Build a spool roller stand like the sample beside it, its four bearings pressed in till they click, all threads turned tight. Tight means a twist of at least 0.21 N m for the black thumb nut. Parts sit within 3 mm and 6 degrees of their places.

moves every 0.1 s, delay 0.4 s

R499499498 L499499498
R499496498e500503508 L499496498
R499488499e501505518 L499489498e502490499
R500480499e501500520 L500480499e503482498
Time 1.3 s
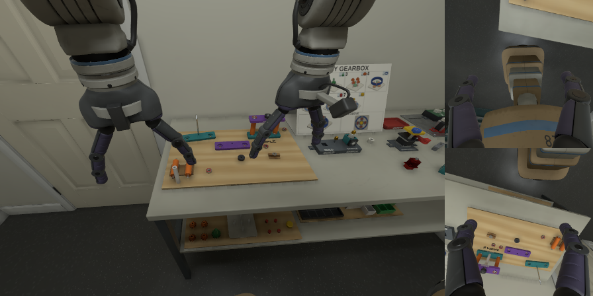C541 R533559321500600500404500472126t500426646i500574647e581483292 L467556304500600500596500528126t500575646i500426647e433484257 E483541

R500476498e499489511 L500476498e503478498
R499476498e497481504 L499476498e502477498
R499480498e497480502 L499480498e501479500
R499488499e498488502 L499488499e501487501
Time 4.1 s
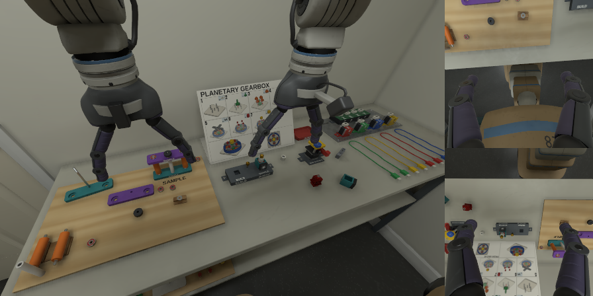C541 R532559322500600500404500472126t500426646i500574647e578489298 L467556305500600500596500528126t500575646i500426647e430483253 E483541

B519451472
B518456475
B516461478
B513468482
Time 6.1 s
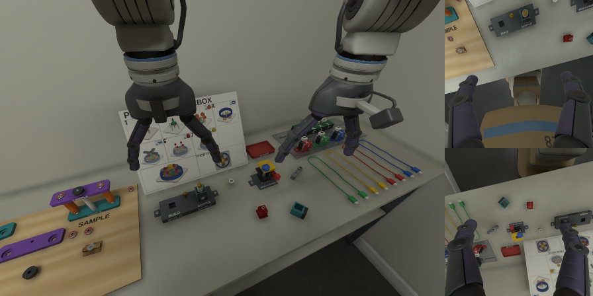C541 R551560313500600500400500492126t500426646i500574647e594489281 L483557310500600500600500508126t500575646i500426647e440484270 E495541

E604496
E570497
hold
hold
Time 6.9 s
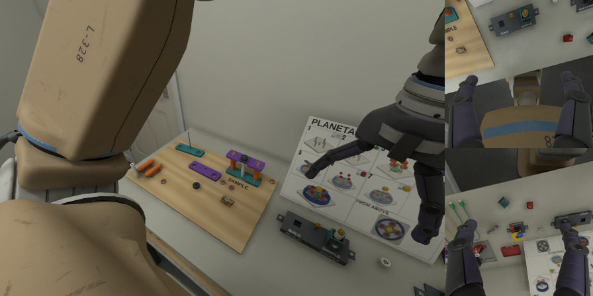C539 R596560240500600500433500574126t500426646i500574647e597490186 L552557292500600500567500426126t500575646i500426647e494484301 E548539

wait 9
L497499501t500499500i500501500
L495499505500499500500t500488500i500512500
L493500509501498500500
L490504513502496500500t500490500i500511500
L488508516502494500500t500493500i500511500
L485514521503492500500t500494500i500511500
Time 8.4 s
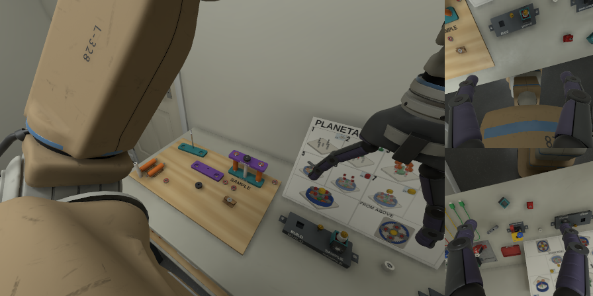C539 R596560239500600500434500575126t500426646i500574647e596490185 L552557291500600500566500425126t500573646i500427647e494484301 E548539

L482519525504490500500t500495500i500511500
L479523529505488500500t500494500i500511500
L477525531505487499500t500493499i500511495
L477525532505487499500t500492500i500511491
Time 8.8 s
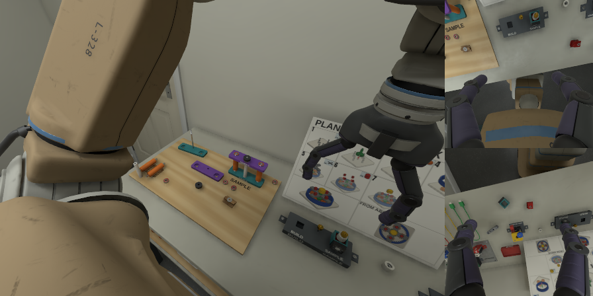C539 R596560239500600500434500575126t500426646i500574647e596490185 L548560298500600502571502430099t500559647i500443647e492484305 E548539

L477526532505487499500t500492500i500513485
L478526532505487499500t500492496i500511488
L478526532505487499500t500492493i500510493
L478527532506486498500t500492490i500509497
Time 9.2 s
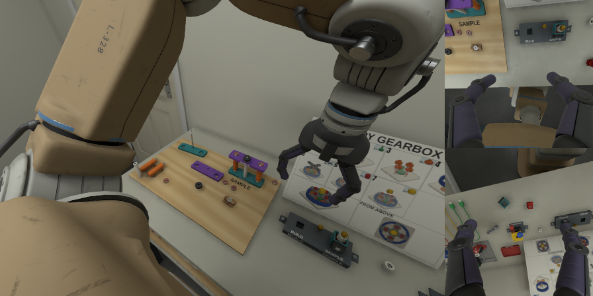C539 R596560239500600500434500575126t500426646i500574647e596490185 L540571310499600509583506444076t500551646i500458644e488487317 E548539

L478526531506487498500t500488487i500506499
L478526531506487498500t500490491e493513517
L478526532506487498500t500492495e492514517
L479526531505488498500t500495499e492516517
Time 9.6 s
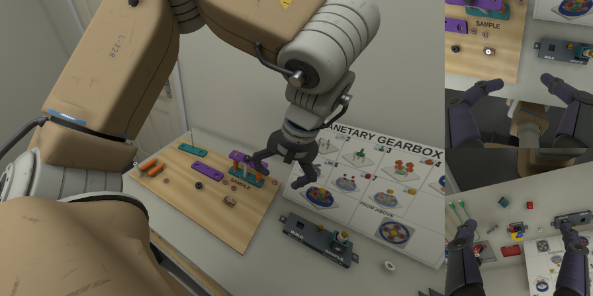C539 R596560239500600500434500575126t500426646i500574647e596490185 L531582325498599516592508462052t500540641i500472631e484492327 E548539

L479526530505488497500t500495499
L479526531506487497500t500503502i500505499
L480525529506488497500t500498500i500501500
L482523525505489497500e492524517
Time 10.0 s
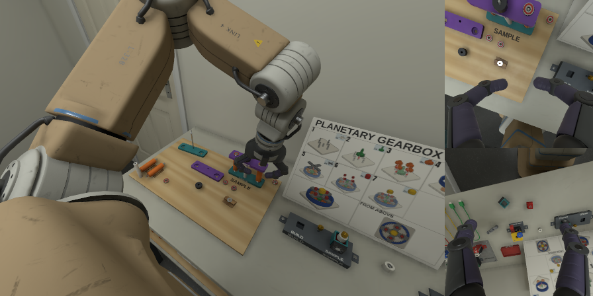C539 R596560239500600500434500575126t500426646i500574647e596490185 L523594338498597523598507481035t500528630i500476630e480498336 E548539

L486519519504492497500e492523515
L489516515504493498500
L491513511503495498500
L494509507502497499500i500499500
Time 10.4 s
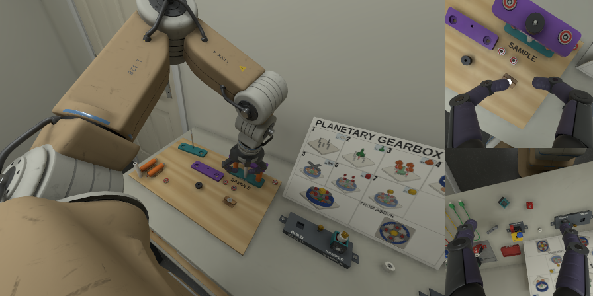C539 R596560239500600500434500575126t500426646i500574647e596490184 L514606352497595530600504499031t500526631i500479630e476506343 E548539

L496508504501498499500
R499499499 L498504502
hold
hold
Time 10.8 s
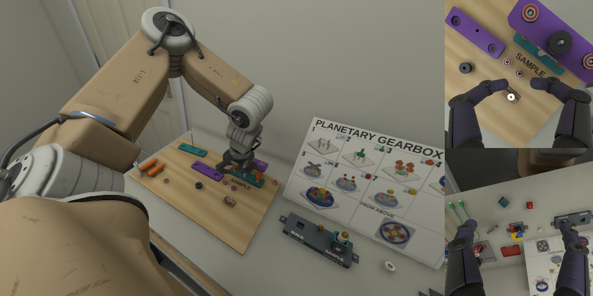C539 R596560239500600500434500575126t500426646i500574647e597490184 L510613358497594533600500509030t500524630i500478630e473514348 E548539

hold
hold
hold
L500497498
hold
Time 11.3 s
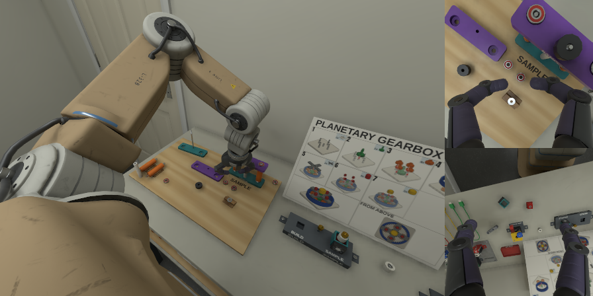C539 R596560239500600500434500575126t500426646i500574647e596490184 L509615359497594534600500510030t500524630i500477630e472516349 E548539

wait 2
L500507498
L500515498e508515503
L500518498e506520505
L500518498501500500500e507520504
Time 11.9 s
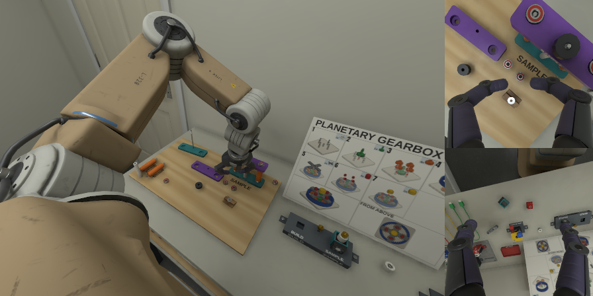C539 R596560239500600500434500575126t500426646i500574647e596490185 L510614359497594534600500510030t500524630i500477630e472515349 E548539

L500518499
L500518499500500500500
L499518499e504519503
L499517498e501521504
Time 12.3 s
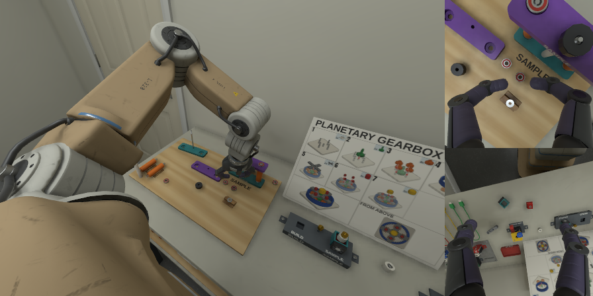C539 R596560239500600500434500575126t500426646i500574647e597490185 L510620359497594534600500510030t500524630i500477630e474520350 E548539

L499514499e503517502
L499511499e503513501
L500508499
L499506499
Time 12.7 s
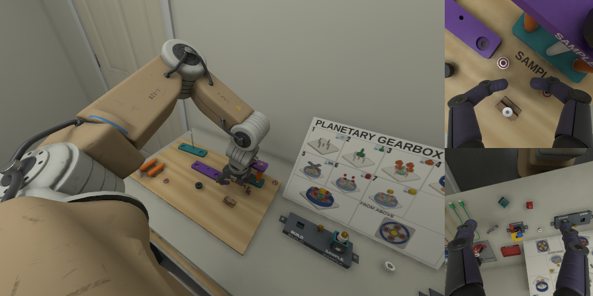C539 R596560239500600500434500575126t500426646i500574647e596490185 L510628358496594534599501510030t500524630i500477630e476527351 E548539

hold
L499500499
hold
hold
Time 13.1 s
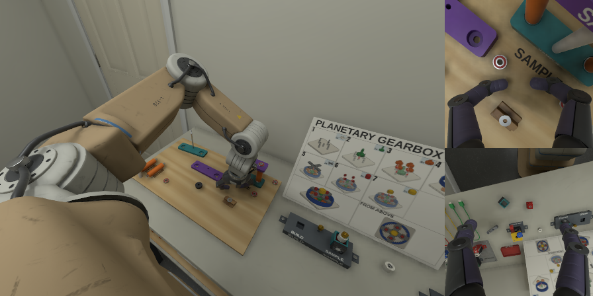C539 R596560239500600500434500575126t500426646i500574647e596490184 L510634358496594534599500510030t500524630i500477630e477533352 E548539

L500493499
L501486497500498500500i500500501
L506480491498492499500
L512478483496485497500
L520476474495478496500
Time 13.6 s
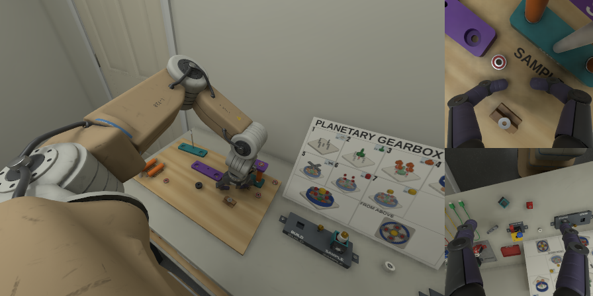C539 R596560239500600500434500575126t500426646i500574647e596490185 L510635358497594534599500510030t500524630i500477630e477534352 E548539

L526476471493474496500e526484485
L534481482493473497500e530485482
L539489496494474498500e530496483
L530503504495478499500e525510488
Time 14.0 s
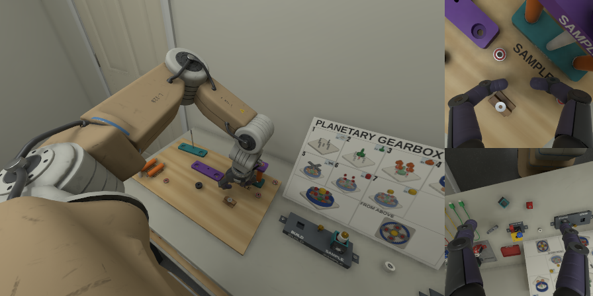C539 R596560239500600500434500575126t500426646i500574647e597490184 L513628355495595531598498521030t500524630i500477631e478529351 E548539

L518512506496484499500
L508515506498489499500
L503513503499493499500
L500507501
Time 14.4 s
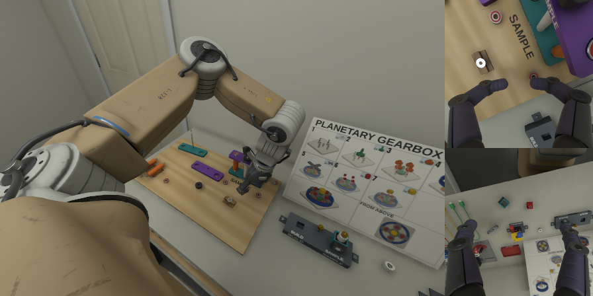C539 R596560239500600500434500575126t500426646i500574647e596490185 L526621348489598519582498557030t500524630i500477631e489525344 E548539

hold
hold
hold
hold
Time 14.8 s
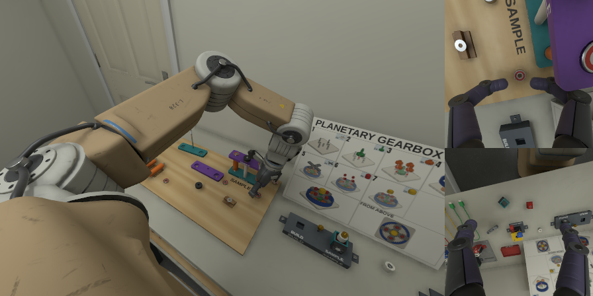C539 R596560239500600500434500575126t500426646i500574647e596490184 L532627349487598512570500571030t500524630i500477631e494530342 E548539

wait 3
L498506499
L498513499
L499515499
L499512500
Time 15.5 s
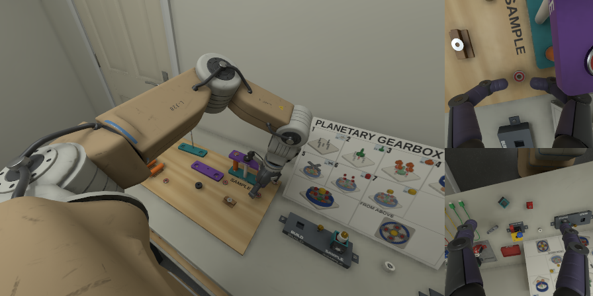C539 R596560239500600500434500575126t500426646i500574647e596490184 L532627350487598512570500571030t500524630i500477631e494531342 E548539

L499508500
L499505499
L499502499
hold
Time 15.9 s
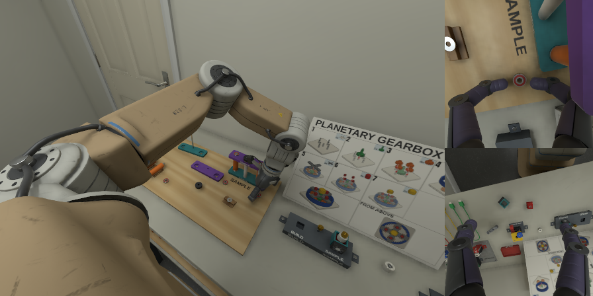C539 R596560239500600500434500575126t500426646i500574647e596490184 L532633350487598512570500571030t500524630i500477631e495534342 E548539

L499500499
hold
Lt500495500i500505500
hold
hold
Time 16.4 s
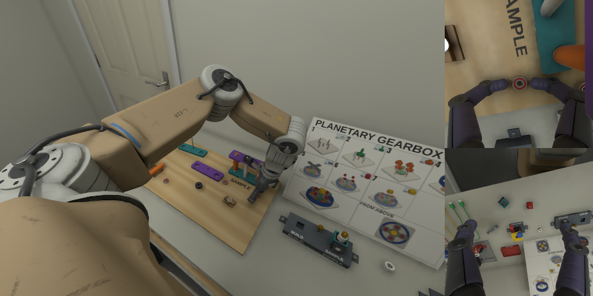C539 R596560239500600500434500575126t500426646i500574647e596490185 L531635350487598513570500571030t500524630i500477630e496536342 E548539

Lt500497500i500505500
Li500505500
Lt500498500
Lt500500499i500502499
Lt500497498i500507497
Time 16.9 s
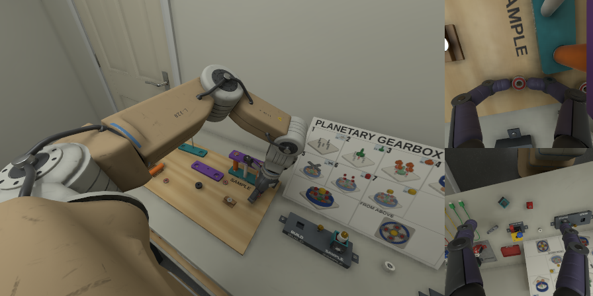C539 R596560239500600500434500575126t500426646i500574647e596490185 L531635350487598512570500571021t500519630i500481630e495536342 E548539

Lt500494496i500511494
Li500511494
Lt500492497i500512495
hold
hold
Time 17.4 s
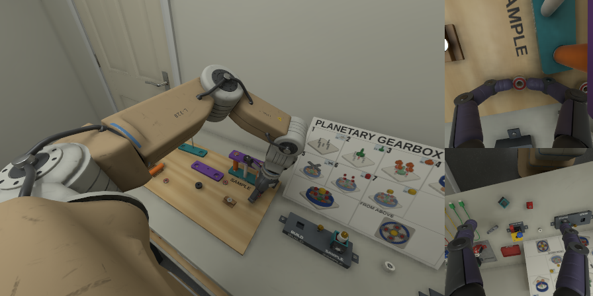C539 R596560239500600500434500575126t500426646i500574647e596490185 L531635350487598512570500571017t500518629i500485630e495536342 E548539

L499495500i500512494
L499489499
L498481498
L496475496500499500500
L492466490t500492496i500511494
L484459485t500495498i500507497e485468502
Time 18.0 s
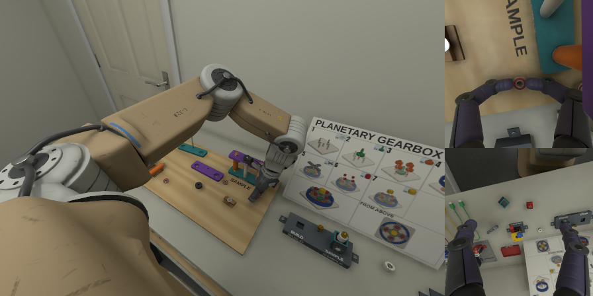C539 R596560239500600500434500575126t500426646i500574647e596490184 L531634350487598512570500571016t500518630i500485630e495536342 E548539

L469460484500499500500e474464505
L455466487499496500500t500494497i500508496e464465507
L446480500499486500500t500493497i500509496e456478511
L444494514498475500500t500492496i500511495e451494515
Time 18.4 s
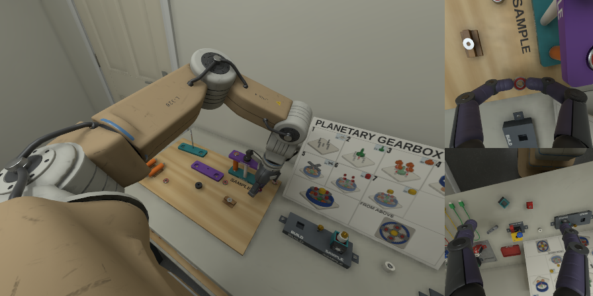C539 R596560239500600500434500575126t500426646i500574647e596490184 L529622347488598513569499572016t500518630i500485630e492529343 E548539

L453506531498470500500t500492495i500512494
L463512544499469500500t500493496i500511495
L472518549500471501500t500496497i500507496
L480521545500473501500
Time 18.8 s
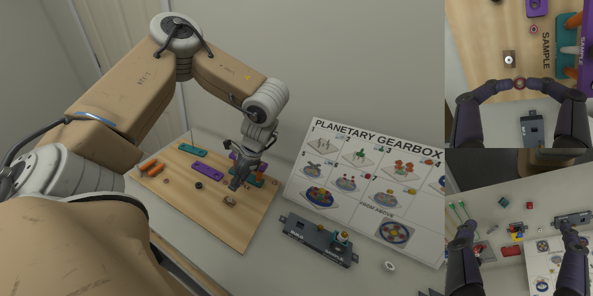C539 R596560239500600500433500575126t500426646i500574647e596490185 L511611345488599511559499581015t500517630i500485630e477515347 E548539

L486522533501478501500t500495497i500508496
L491522521501484501500t500493496i500509495
L495519511501489501500t500492496i500511495
L498514504501493501500i500512494
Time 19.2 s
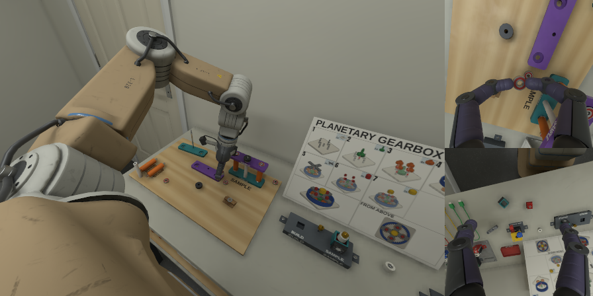C539 R596560239500600500434500575126t500426646i500574647e597490184 L496617363485599502519501598015t500517630i500485631e461521353 E548539

L500507500i500511495
Lt500495498i500507497
L500499499501500499500t500496497i500506497
hold
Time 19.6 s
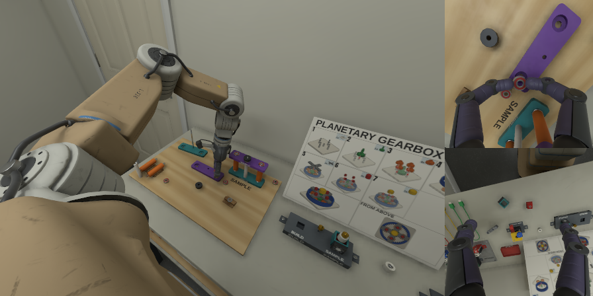C539 R596560239500600500434500575126t500426646i500574647e597490184 L493627371483598498496501600015t500517630i500485631e462529354 E548539

hold
Lt500496498
hold
L500498498
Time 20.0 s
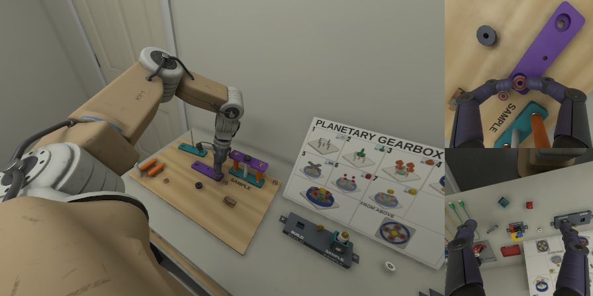C539 R596560239500600500434500575126t500426646i500574647e596490184 L493628372483599499494500600015t500517630i500485631e463530355 E548539

hold
L500498498
hold
hold
